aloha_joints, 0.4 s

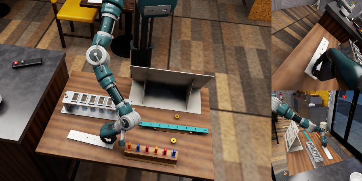R joints 51 25 -77 50 40 -93 141, 556 -290 23, 0 0 -100, -33 -94 0, 2, tips 15 34 125, 16 59 126, 6 44 72, -10 40 64, -21 39 57. Torso joints 879. Base. Camera 1160 -298 1099, -64 14 -75, 17 98 4
[0.892, 0.444, -1.337, 0.873, 0.695, -1.615, 2.454, 0.02, 0.015, 0.034, 0.125, 0.016, 0.059, 0.126, 0.006, 0.044, 0.072, -0.010, 0.040, 0.064, -0.021, 0.039, 0.057, 0.879, 0.000, 0.000, 0.000]

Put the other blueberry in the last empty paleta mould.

[0.889, 0.594, -1.347, 1.130, 0.734, -1.702, 2.521, 0.00, 0.016, 0.042, 0.123, 0.017, 0.053, 0.124, 0.006, 0.044, 0.069, -0.010, 0.040, 0.061, -0.021, 0.040, 0.055, 0.880, 0.000, 0.000, 0.000]
